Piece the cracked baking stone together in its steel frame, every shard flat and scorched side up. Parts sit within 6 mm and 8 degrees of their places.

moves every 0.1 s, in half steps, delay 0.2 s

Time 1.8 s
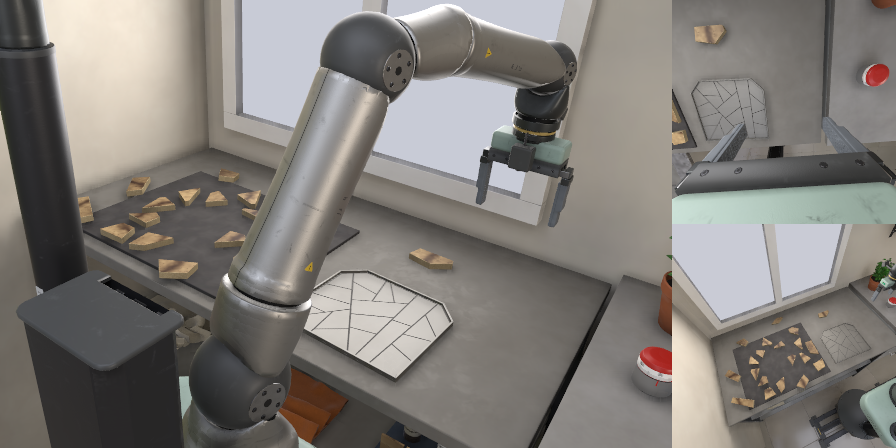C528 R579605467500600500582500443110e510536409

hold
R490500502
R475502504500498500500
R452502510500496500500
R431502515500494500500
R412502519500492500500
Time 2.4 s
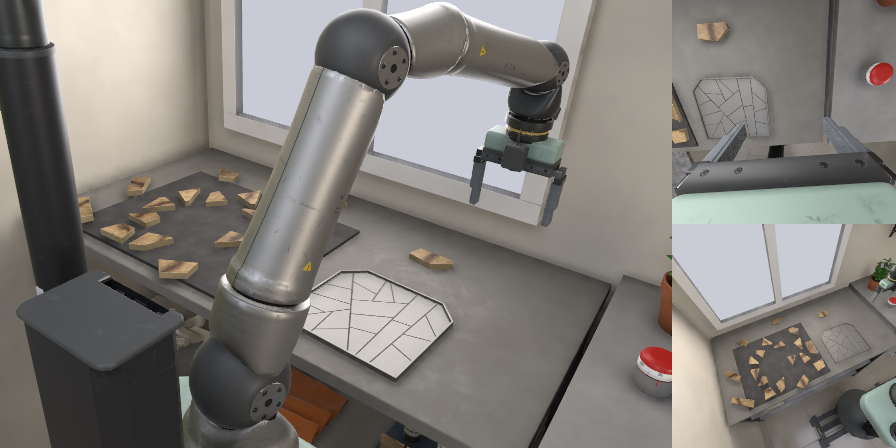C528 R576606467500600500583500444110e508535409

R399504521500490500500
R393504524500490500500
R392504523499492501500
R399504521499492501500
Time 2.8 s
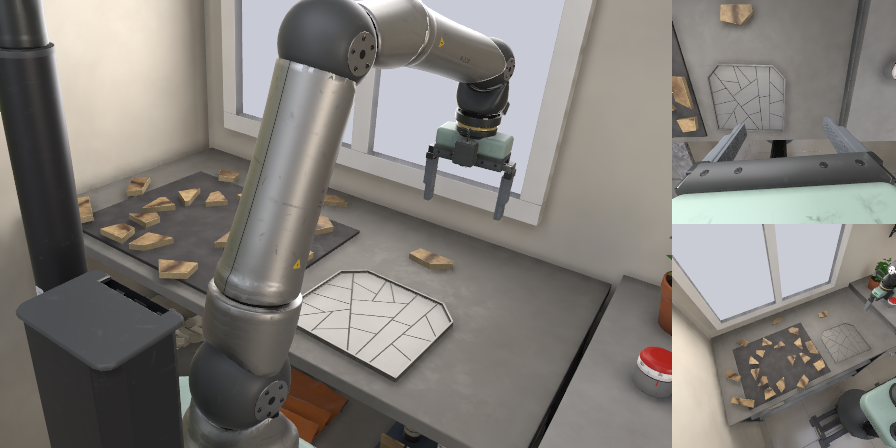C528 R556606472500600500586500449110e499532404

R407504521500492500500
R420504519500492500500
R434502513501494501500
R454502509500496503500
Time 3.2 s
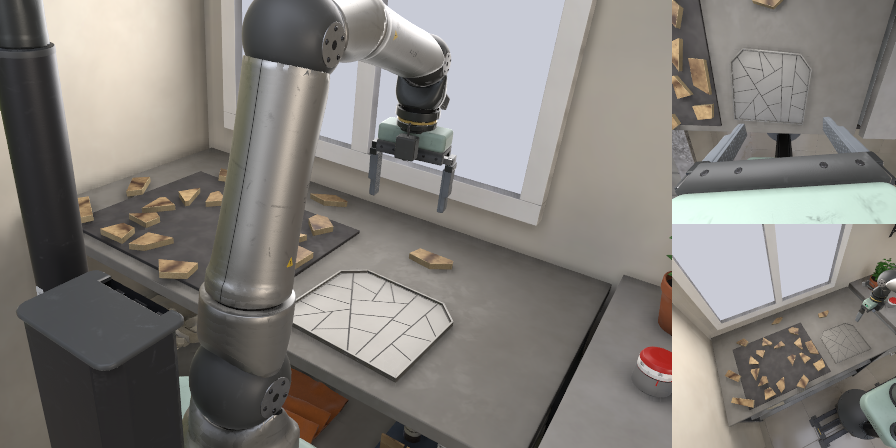C528 R534607477501600500589499455110e491529400

R469502507
R485502505500498500500
R493500502
hold
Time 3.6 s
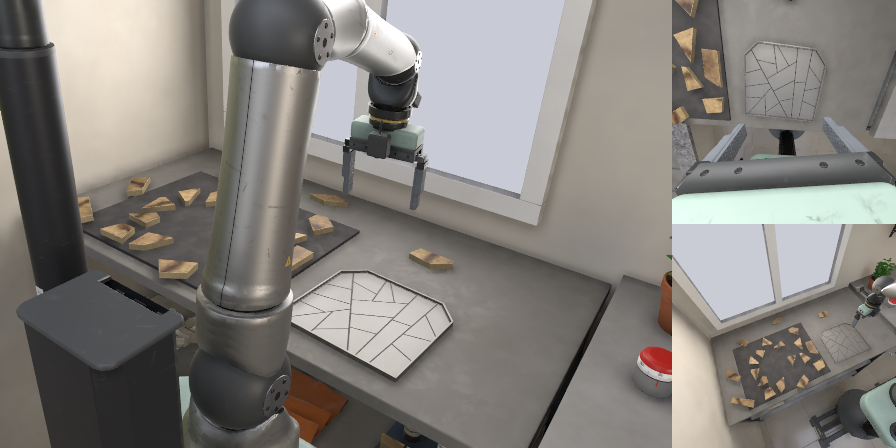C528 R525608479500600500590500457110e488529399

hold
hold
B500504503
B500513512
B500526523
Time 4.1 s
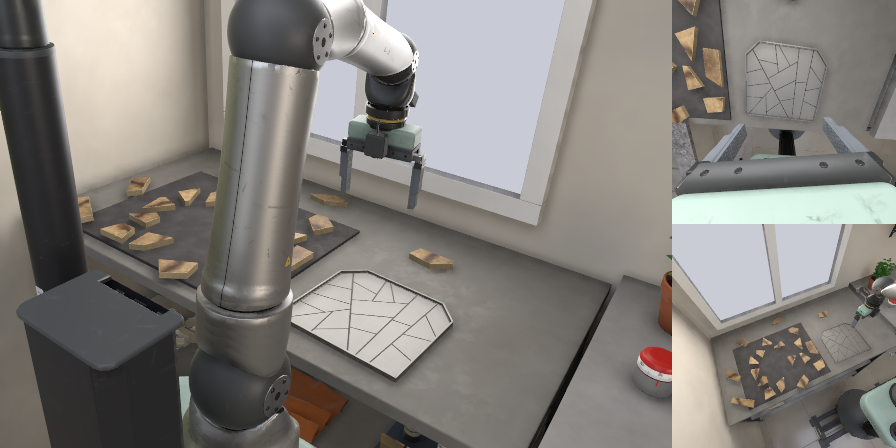C528 R524608479500600500591500458110e488529398

B501538533
B502548542
B503556549
B506561553
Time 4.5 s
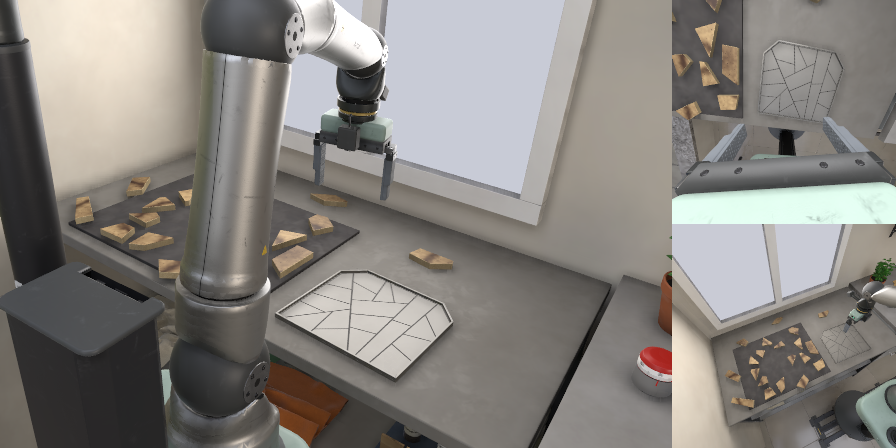C528 R510608487500600500593500463110e478529405

B509561554
B511559552
B512554548
B512547543
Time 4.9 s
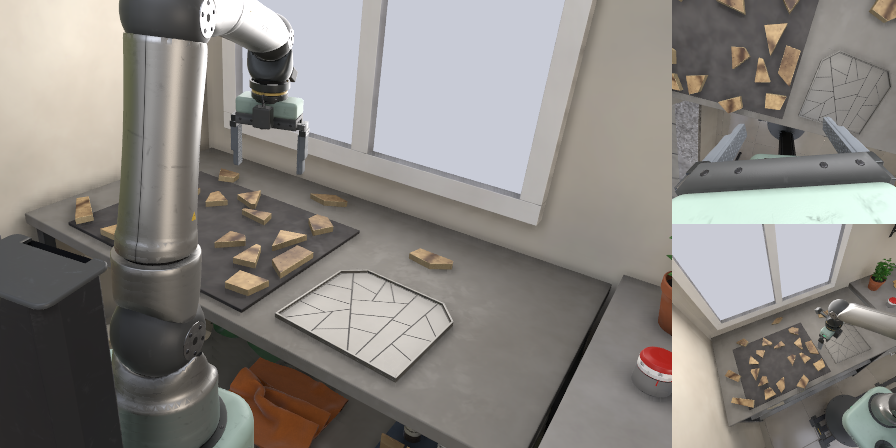C528 R471608508500600500598500478110e452529422

B511537535
B509525524
B505513512
hold
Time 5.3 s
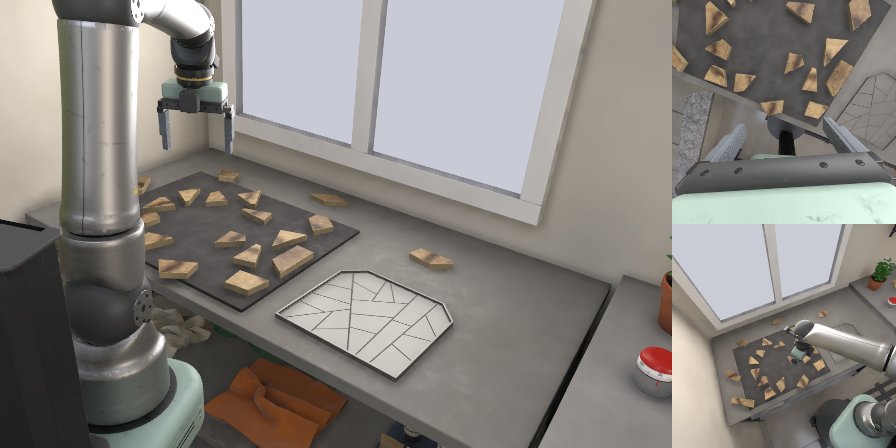C528 R437608523500600500600500492110e431529435

hold
hold
R500500500
hold
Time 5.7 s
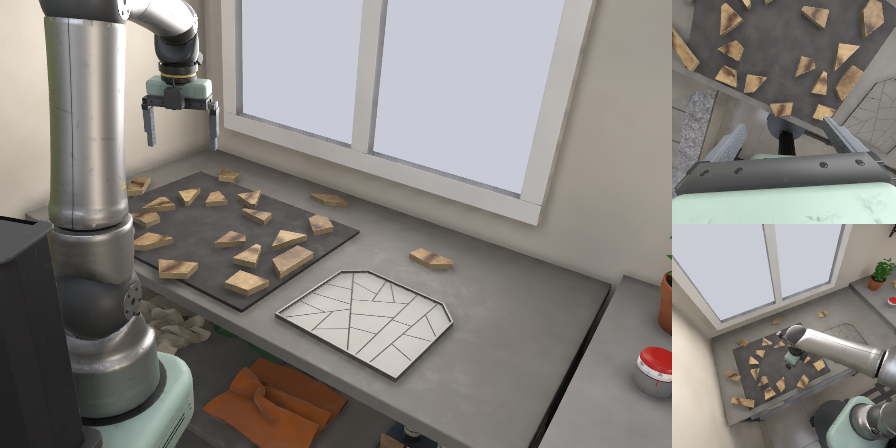C528 R432608525500600500600500494110e428529437

hold
R506512505500504500460
R513526512500506500460
R524542522500510500474
R531554528500516500500
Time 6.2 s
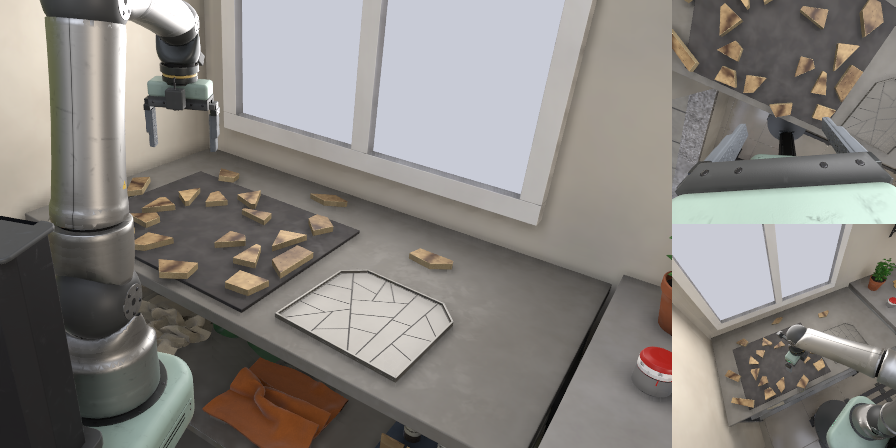C528 R433609525500600500600500492092e428529437

R535568535500520500500
R543578539500522500500
R543582539500522500500
R541584538500520500500
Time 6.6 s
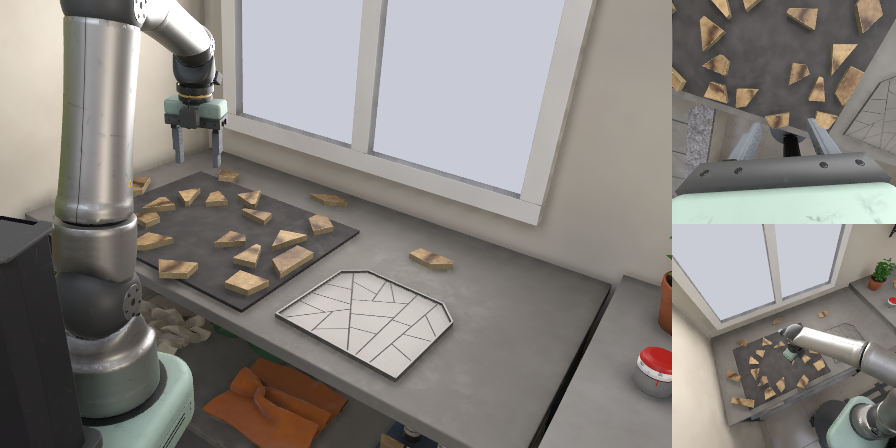C528 R439620531500600500598500481066e430531447

R538586535501518499500
R534586531501518499500
R525580526501514501500
R521574519501510501500
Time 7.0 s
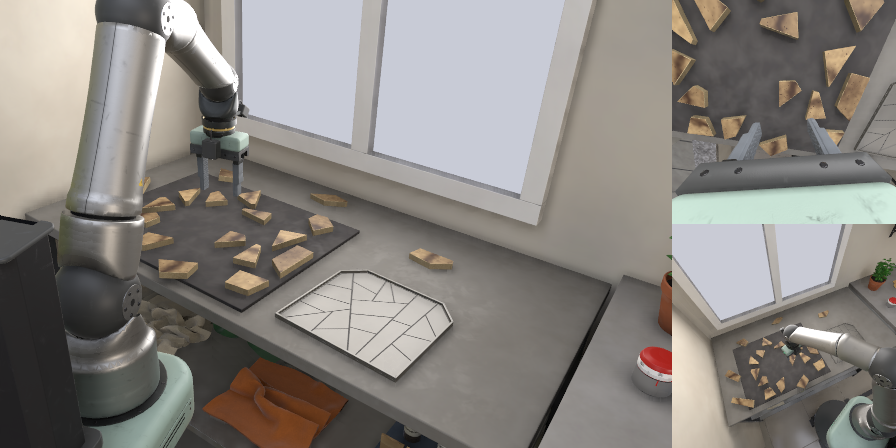C528 R448639540500600499594500466066e435537461

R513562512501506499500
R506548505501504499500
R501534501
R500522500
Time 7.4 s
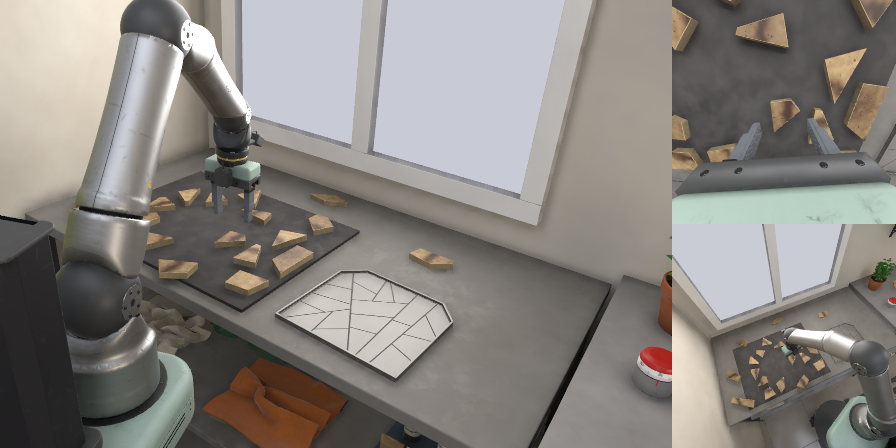C528 R453655544500600499591500459066e438544472

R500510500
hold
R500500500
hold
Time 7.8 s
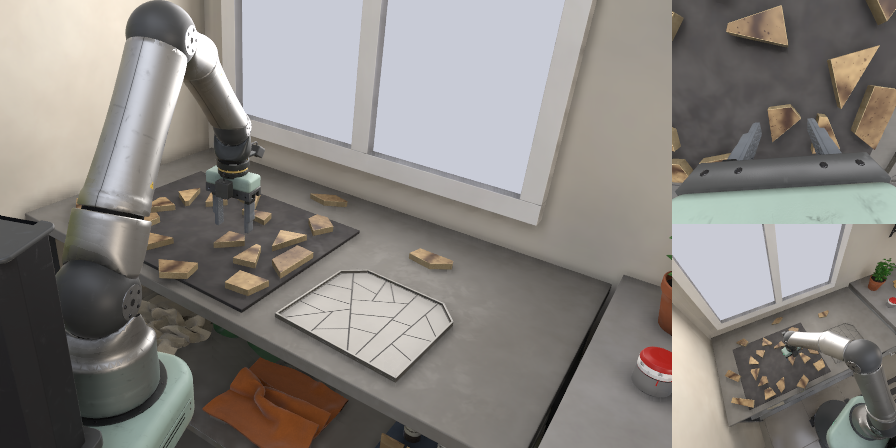C528 R453661544500600500591500458066e439546475

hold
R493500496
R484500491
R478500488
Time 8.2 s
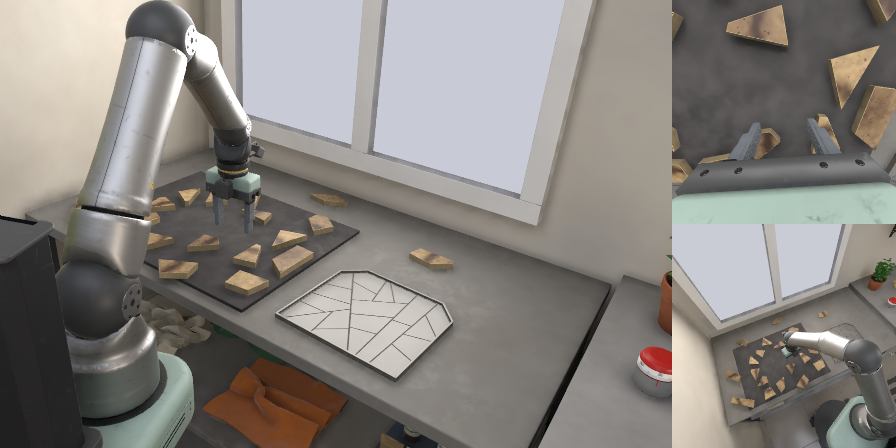C528 R453661544500600500591500458066e439546475

R477500487
R483500489
R488500492
R494500497
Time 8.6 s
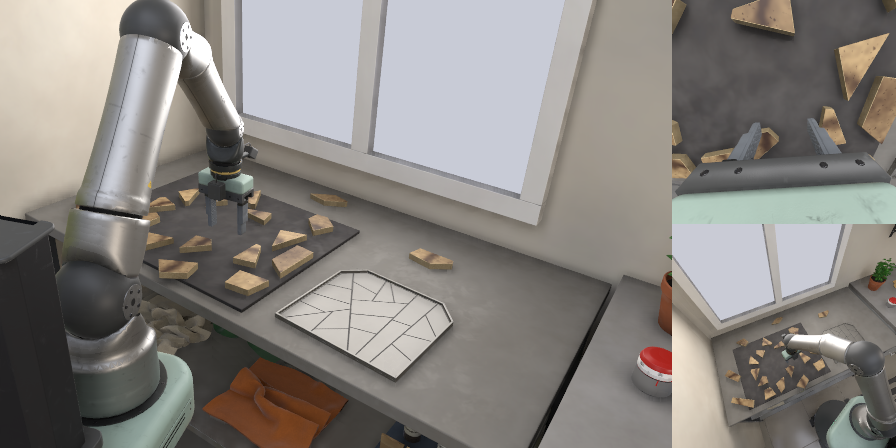C528 R449661542500600500591500458066e437544473

hold
hold
hold
hold
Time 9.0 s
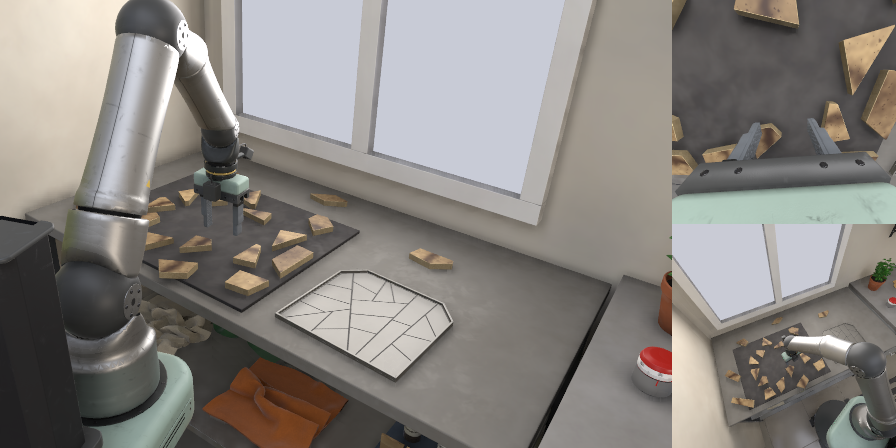C528 R447661541500600500591500458066e436544473

hold
R501500499
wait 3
R487500496
R473500488500498500500
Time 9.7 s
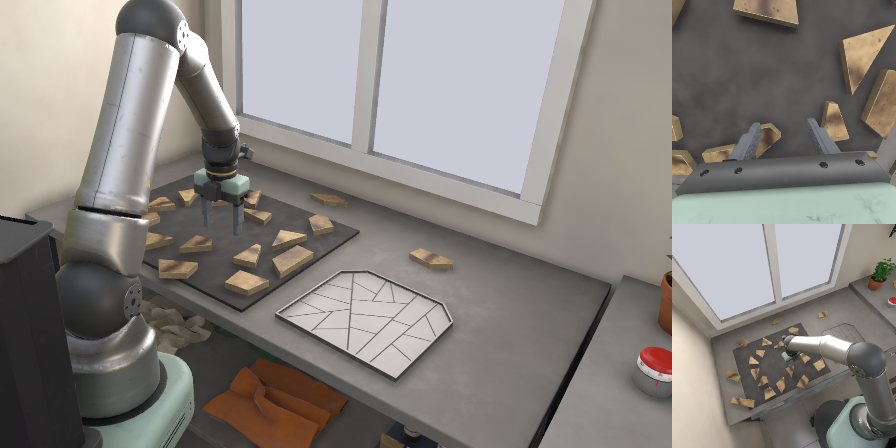C528 R448661541500600500591500458066e436544472

R455502481500496500500
R448508477500496500500
R461522483500496500500
R481536494
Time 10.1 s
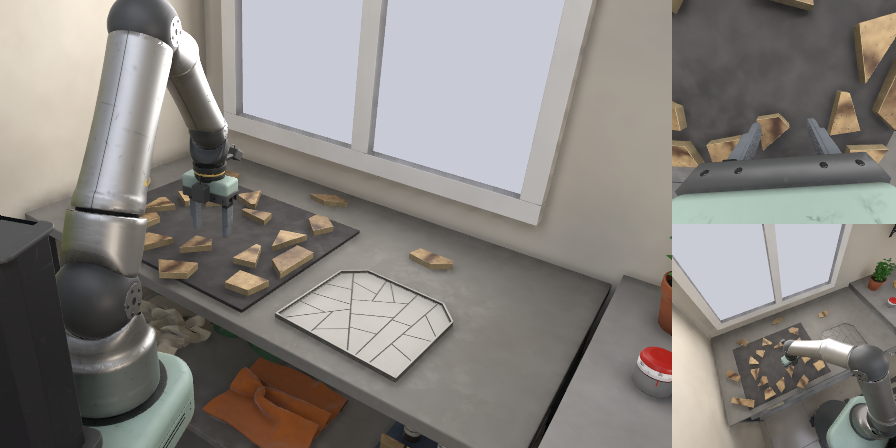C528 R440661538500600500591500459066e434542471

R494534497
R499522499
R500510500
hold
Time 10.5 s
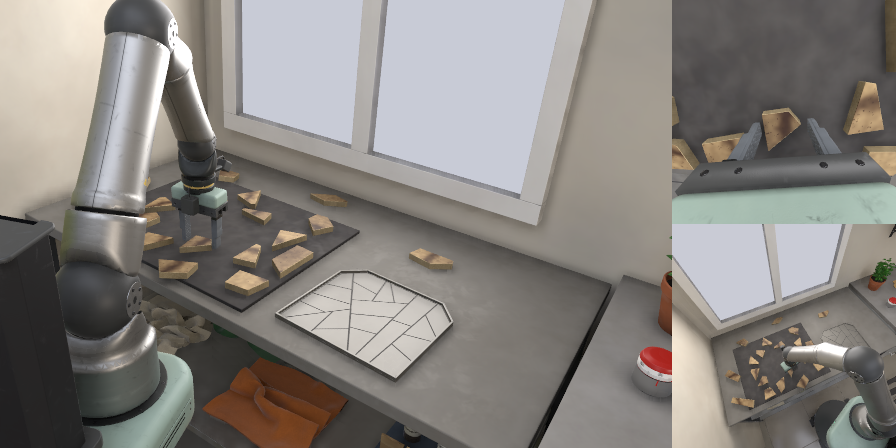C528 R436668536500600500592500461066e432544473

hold
hold
R500500500500500500460
R500500500500500500460
R500500500500500500460
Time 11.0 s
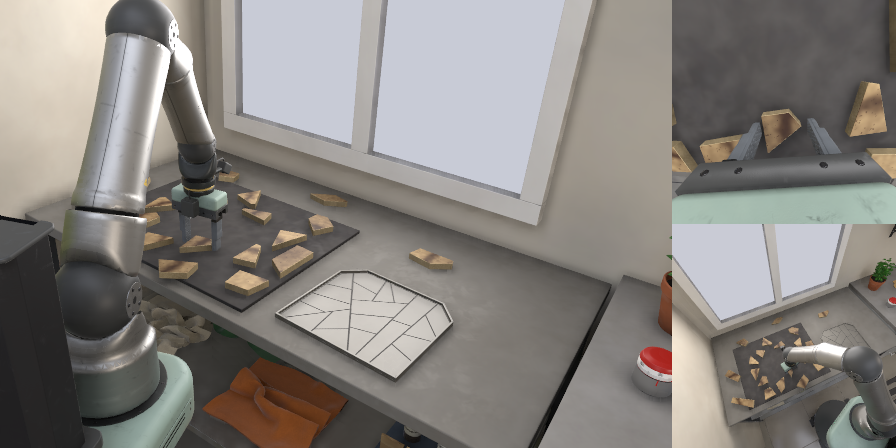C528 R436668536500600500592500461066e432544474

R500500500500500500490
R500492500500500500490
R500478500500500500490
R511462497500506500500
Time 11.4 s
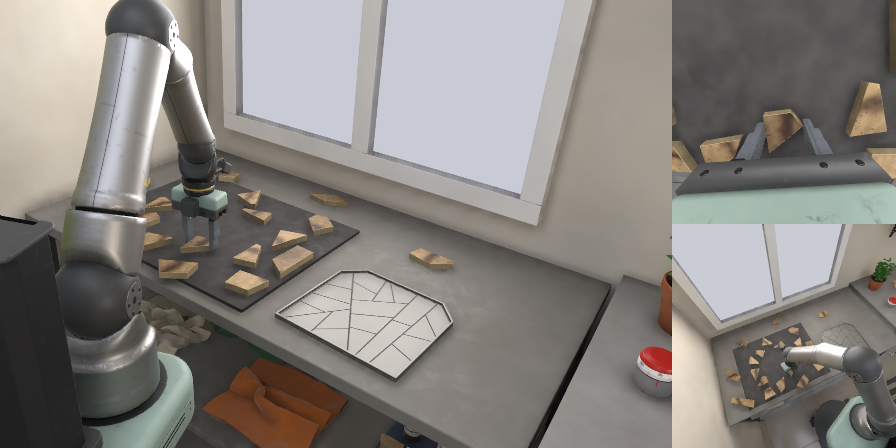C528 R436668536500600500592500461053e432544474

R531450490500516500500
R557454482499528501500
R582468473499538501500
R598482468499546499500
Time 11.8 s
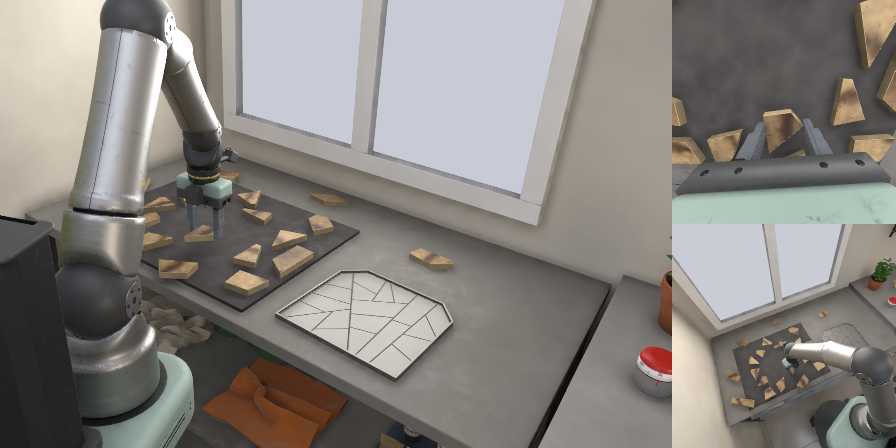C528 R441660535500600500588500453053e432541469

R601492465499550499500
R602498466500550500500
R602500466500550500500
R602500466501548499500
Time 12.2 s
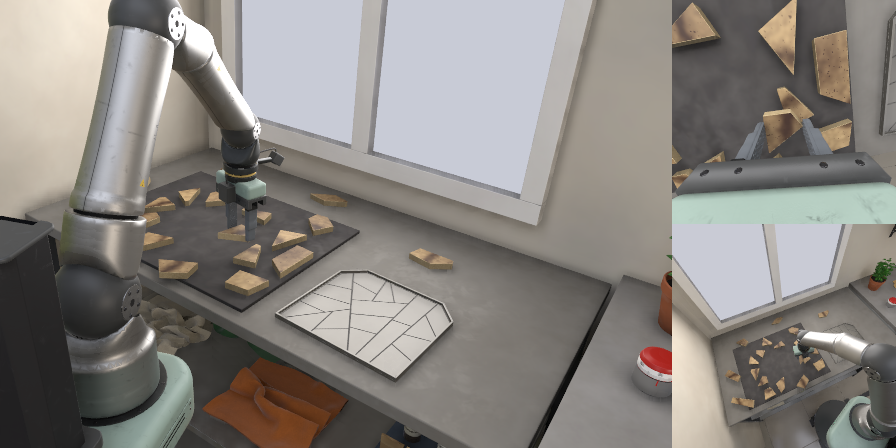C528 R462656528500600500567500425053e437539464

R601500468500548497500
R601500468499550499500
R601500468500550500500
R602500466500548500500
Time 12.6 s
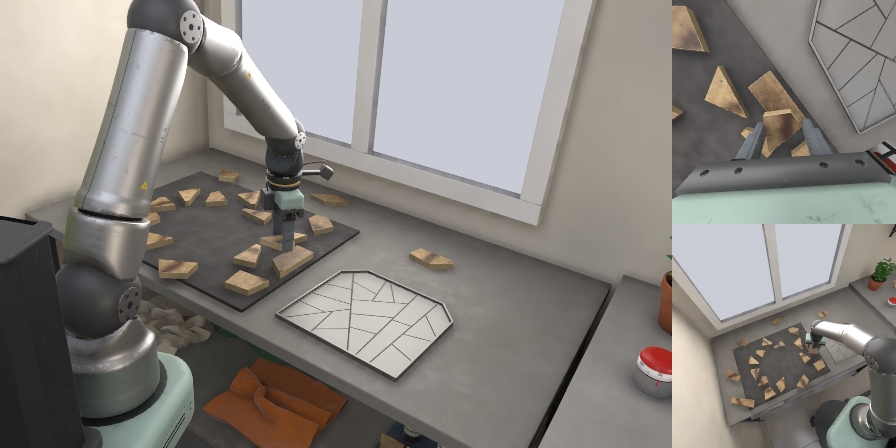C528 R485656520500600500534500406053e443540463

R602498466500548500500
R601500465500550500500
R601500465500550497500
R602500466500548497500
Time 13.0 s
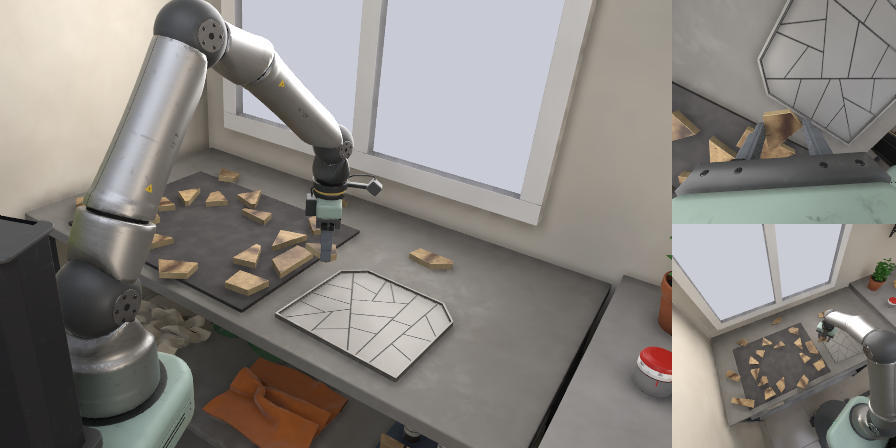C528 R507656513499600500497500400053e452543465

R601502468500548500500
R596506466500546500500
R587512471501542499500
R570520477501534499500
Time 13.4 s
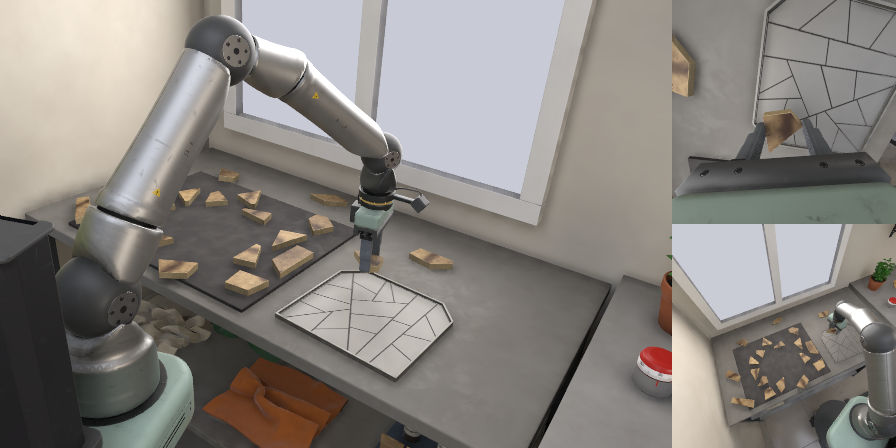C528 R529656505500600499460499408053e461548468

R550528484500524500500
R529530492499514499500
R511524497
R500516500501502499500
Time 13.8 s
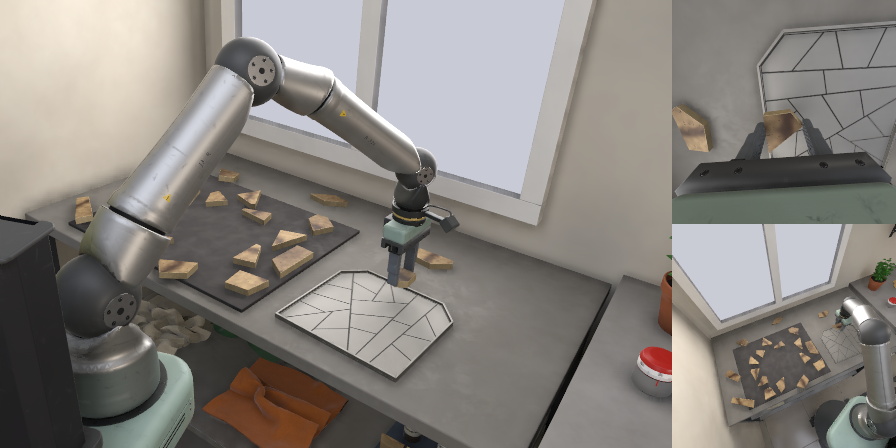C528 R543661501499600500440499420053e471556471

hold
hold
hold
R500502500
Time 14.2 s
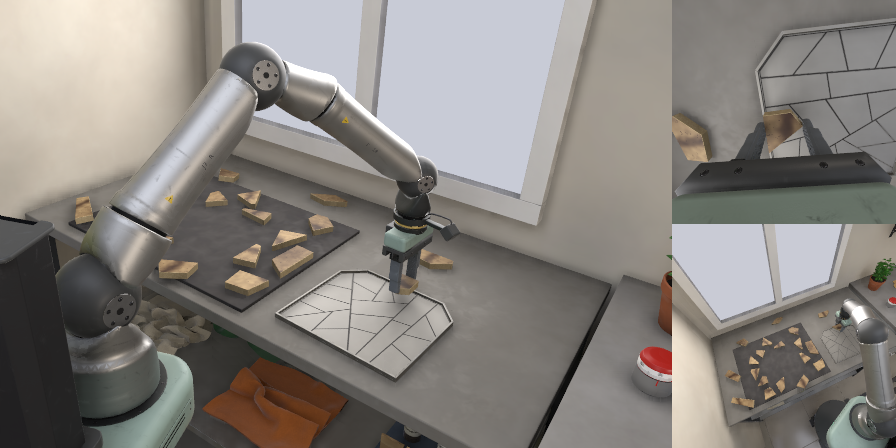C528 R544664500500600500439500421053e472558472

R500506500
R500512500
R500516500
R500516500
R500514500
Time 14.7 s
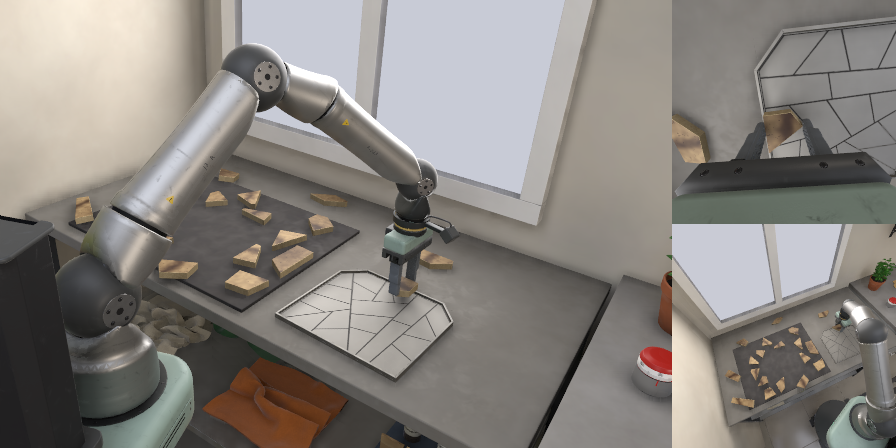C528 R544666500500600500439500421053e473558472

R501512501
R503508503
hold
hold
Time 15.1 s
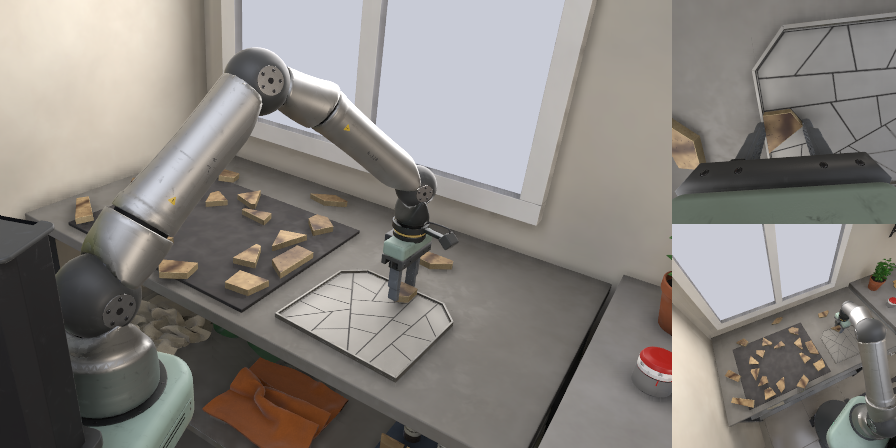C528 R544669501500600500439500421053e474560473

hold
R500500500500500500514
hold
hold
hold
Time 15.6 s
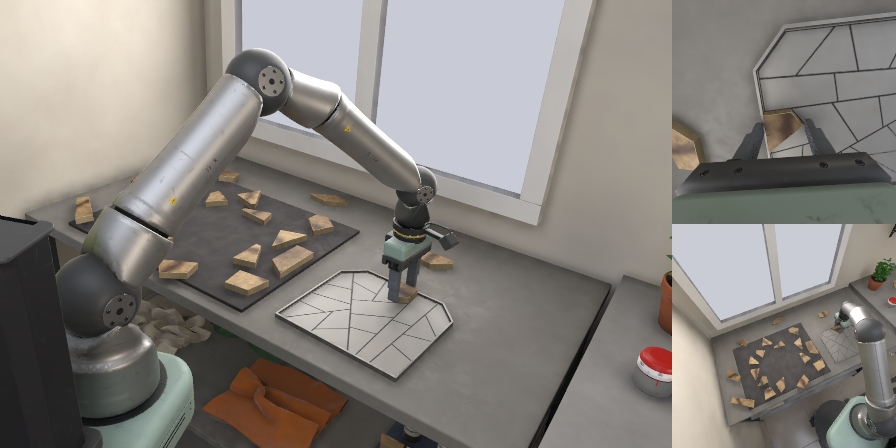C528 R544670501500600500439500421059e474560473

R500492500
R500478500
R492460500
R477442498500498500500
R450438498499496501500
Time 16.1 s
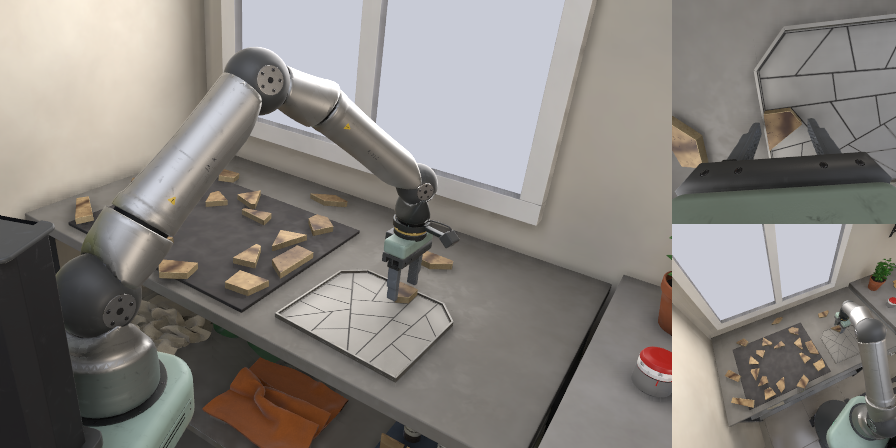C528 R544668501500600500439500421067e473559473

R425450499500494500500
R405468497500494500500
R398482496500494500500
R394492497499494501500
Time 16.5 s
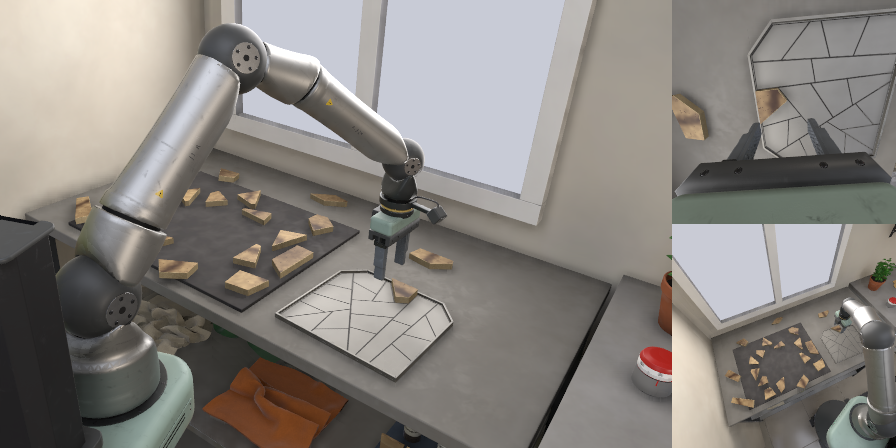C528 R534656501500600500441500419067e463550468

R394498497499494501500
R394500497499492501500
R394500497499492501500
R394500497500494500500
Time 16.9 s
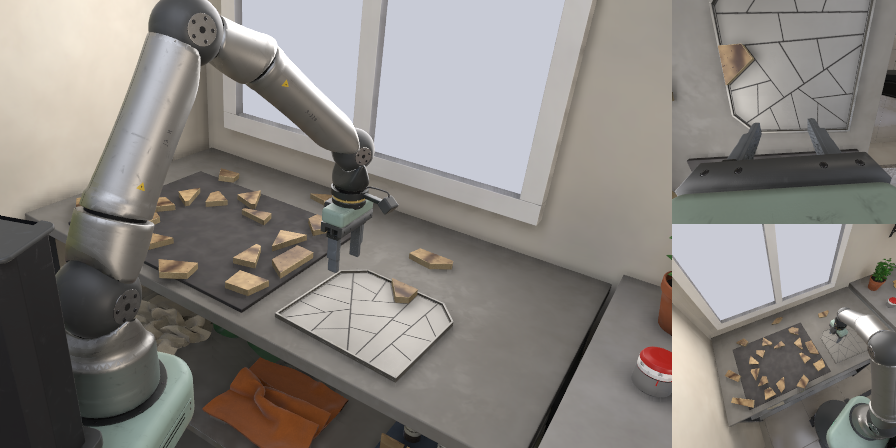C528 R514653500500600500444500417067e449540461

R395502496500494500500
R401506495499494501500
R409510498500494503500
R426516497501494501500
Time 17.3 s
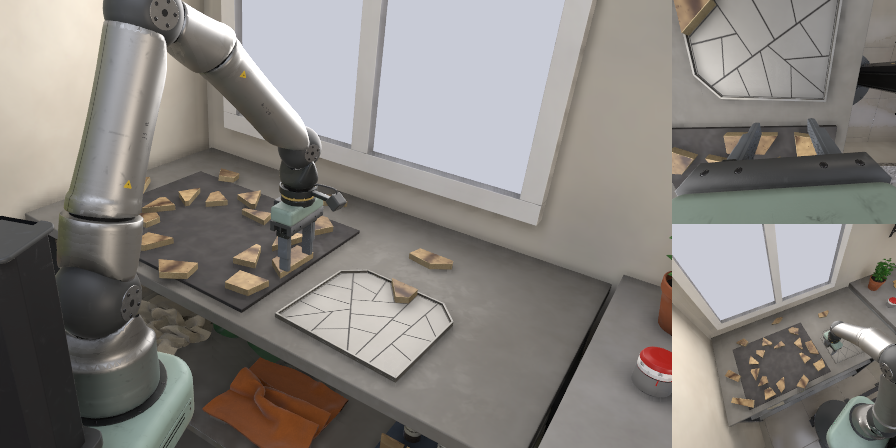C528 R487653499501600500449500414067e438534453

R448524498500496500500
R470528500
R487526502
R497516500
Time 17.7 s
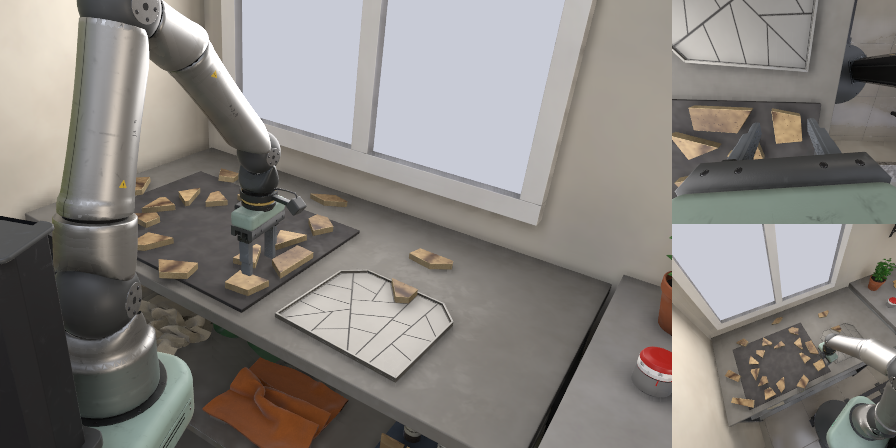C528 R471657498500600500453500412067e433532449

R501506499
hold
hold
R500500500
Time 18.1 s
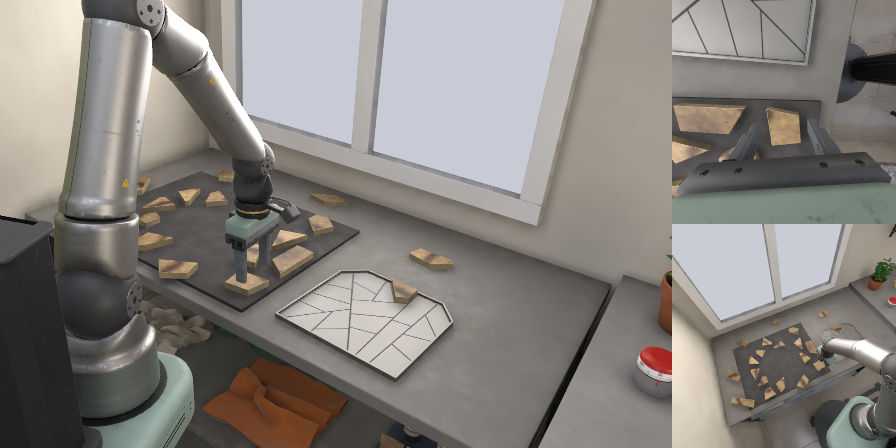C528 R469661498500600500453500412067e433533452

R500506500
R500516500500498500500
R503526500500496500500
R503530500
R501528501
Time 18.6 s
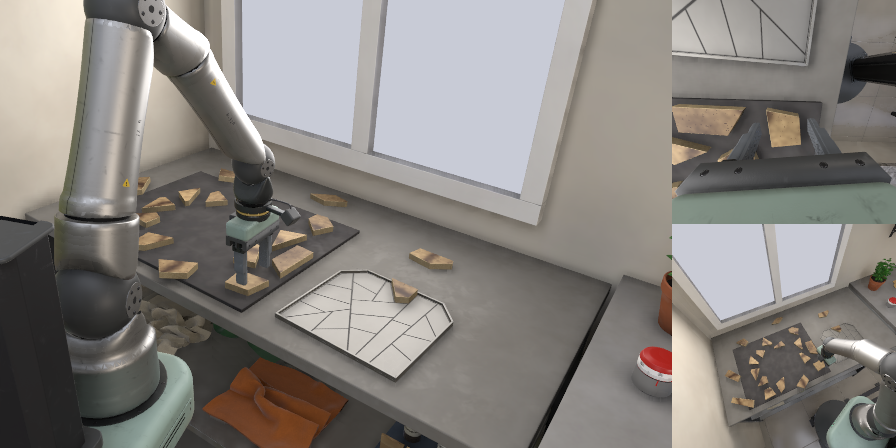C528 R469662498500600500454500411067e434534453

R500520500
R500512500
hold
hold
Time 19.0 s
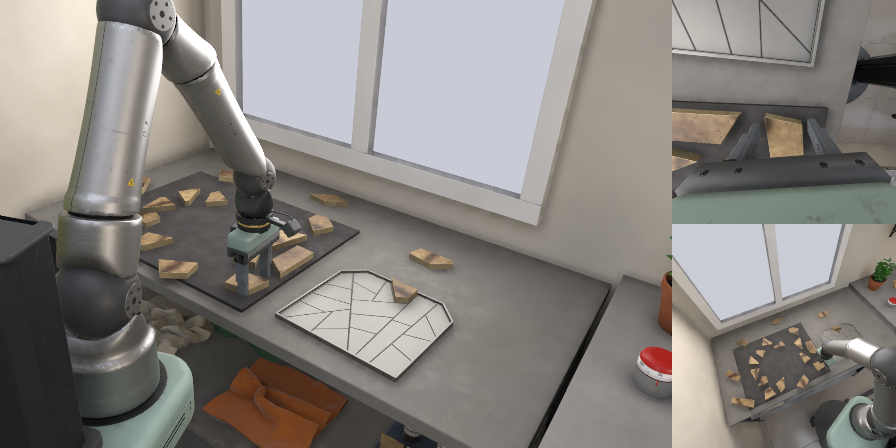C528 R470668498500600500455500411067e436536458

hold
R500500500500498500460
R500500500500498500460
R500500500500500500460
R500500500500500500490
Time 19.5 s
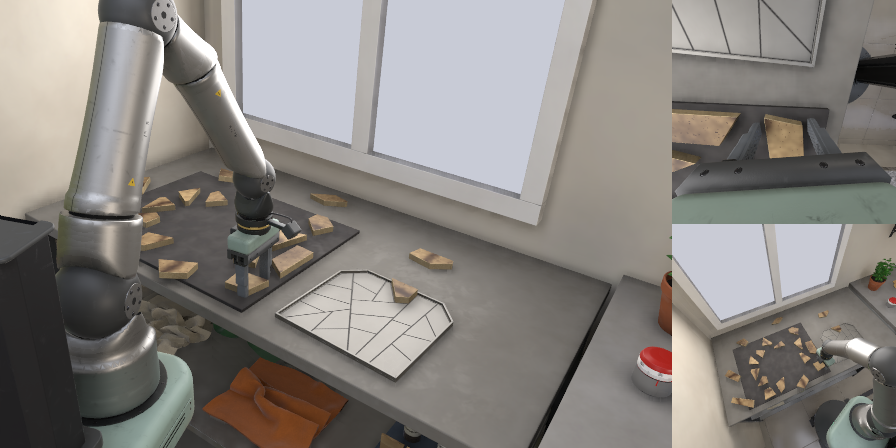C528 R470669498500600500455500411055e436536459

R500496500500500500490
R500484500500500500490
R503468497
R521454486500488500500
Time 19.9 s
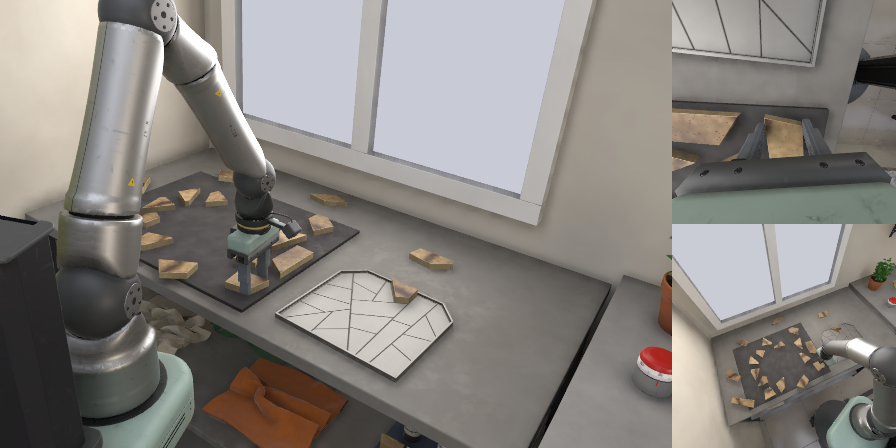C528 R470668498500600500455500411051e436536459

R541448476500476500500
R565460459500462500500
R584478447500452500500
R592490441499448501500
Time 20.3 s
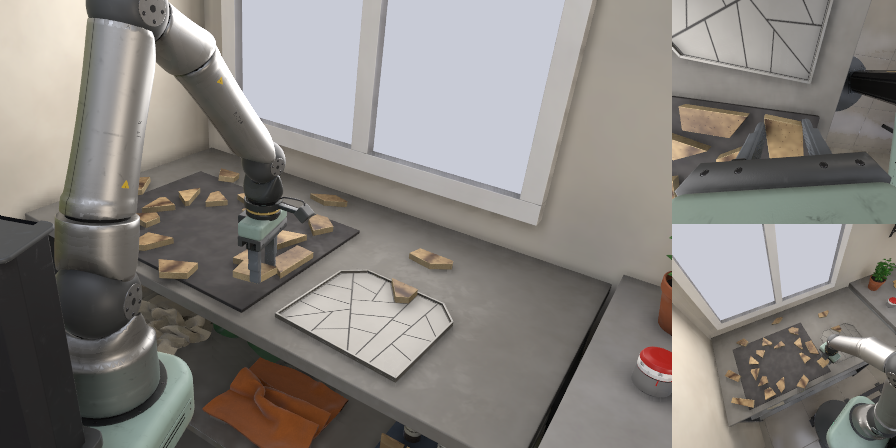C528 R476658495500600500467500406051e435533450

R592496441500446500500
R591500443500446500500
R594500442500446500500
R594500442499444499500
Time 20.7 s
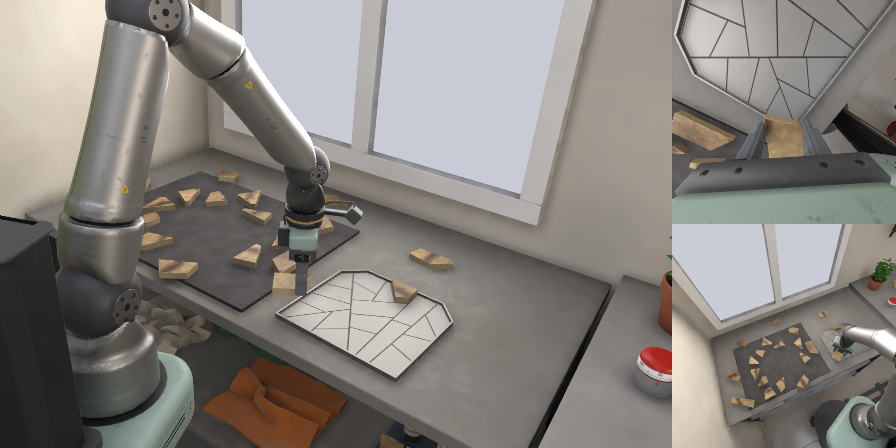C528 R496656482500600500507500400051e443532446

R592500441499444499500
R592502441500446500500
R591504443500448500500
R584508447501450499500
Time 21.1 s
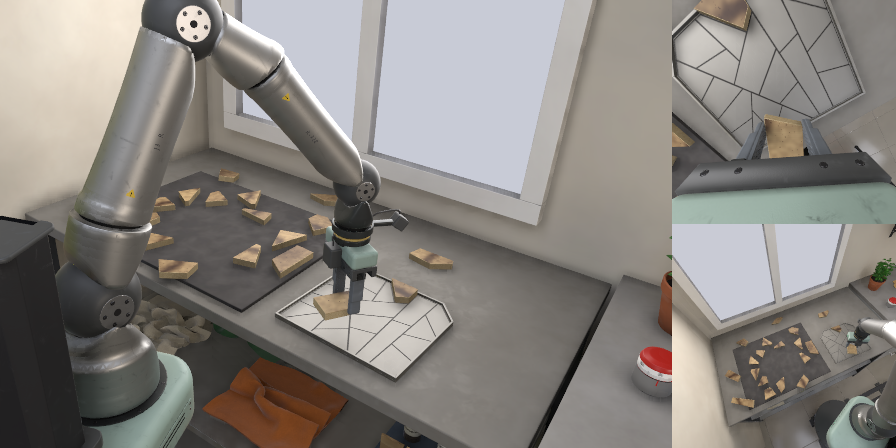C528 R517656469500600500547500412051e454535446

R573514453501456499500
R555522464500466500500
R539530476499478499500
R519528488499488499500
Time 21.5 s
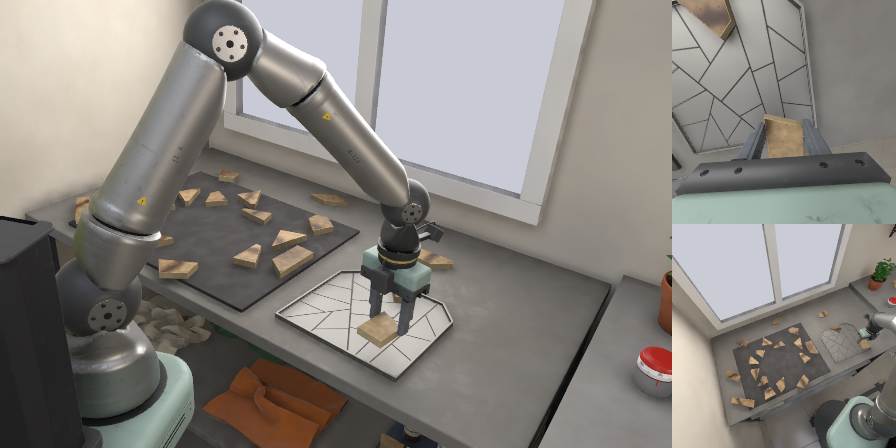C528 R534659458499600500574501433051e467540443

R506522497
hold
hold
hold
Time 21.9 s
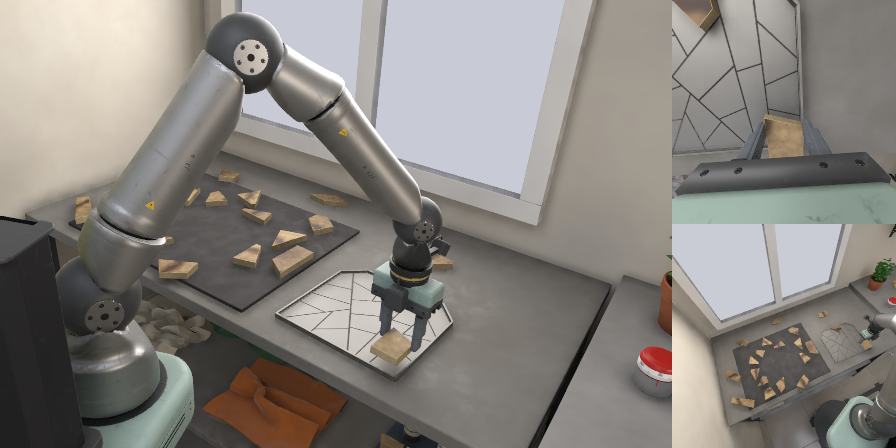C528 R538665455500600500579500439051e473543444

R500500500
hold
R500504500
R501506501
R501510501
